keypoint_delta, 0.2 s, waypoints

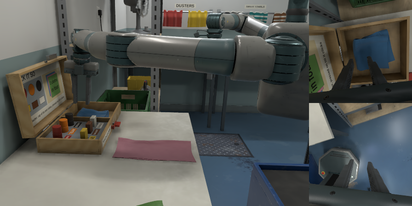R 282 269 1272, 0 100 0, 47 0 88, 40. L -304 338 1060, -7 100 0, 100 7 -3, 40. Base. Camera 426, 0 31 95, 100 -1 0

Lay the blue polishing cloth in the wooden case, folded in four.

R500500500 L519486483507499499507502499
